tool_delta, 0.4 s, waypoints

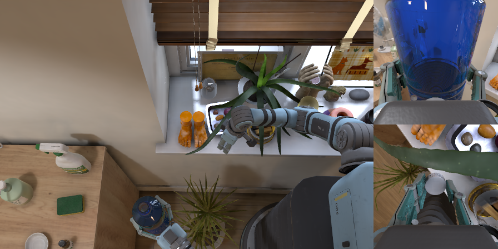R 90 1335 446, -15 99 -5, 60 13 79, 39. L -184 1205 183, -70 0 72, 72 0 70, 89. Camera 2316, -4 93 37, 100 5 0

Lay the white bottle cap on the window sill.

R479554539483499543461 L503501499500500500490
